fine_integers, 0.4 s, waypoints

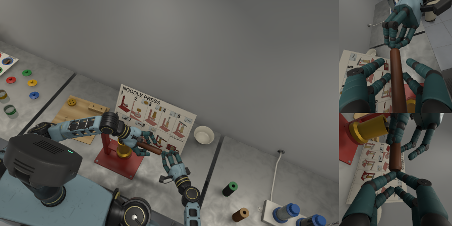R 388 -294 266, 80 58 -18, 26 -5 96, 0, tips 19 -5 130, 19 8 130, -19 4 130, -19 -9 130. L 389 -205 287, 9 -72 -69, -90 24 -37, 43, tips 19 30 131, 19 -30 131, -19 -16 131, -19 23 135. Base. Camera -95 -274 1281, 57 1 -82, 21 -97 13
38758,-29402,26557,11442,17795,16350,0,1858,-492,13004,1857,810,12991,-1857,402,12974,-1857,-946,12988,38894,-20488,28662,14308,-21740,10089,4342,1855,2961,13142,1857,-3001,13101,-1857,-1621,13144,-1857,2278,13453,0,0,0

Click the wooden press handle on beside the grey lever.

38950,-27985,26631,11411,17825,16375,0,1847,2250,11118,1857,-3028,9942,-1857,-3160,9948,-1857,2831,10106,38847,-20372,28670,14284,-21720,10101,4314,1855,2963,13140,1857,-2974,13099,-1857,-751,12851,-1857,1377,13262,-5,-24,-8
